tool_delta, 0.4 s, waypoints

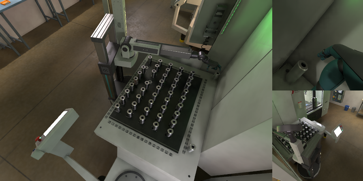R 809 1075 998, 36 92 -13, 87 -38 -30, 93, tips 15 -10 122, 24 103 119, 7 105 123, -8 32 78, -18 32 70. Base. Camera 1216, 0 83 56, 100 0 0

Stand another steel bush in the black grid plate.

R520543534492501499500t500500500i500499500m500500500r500500499l500500500 B500500500
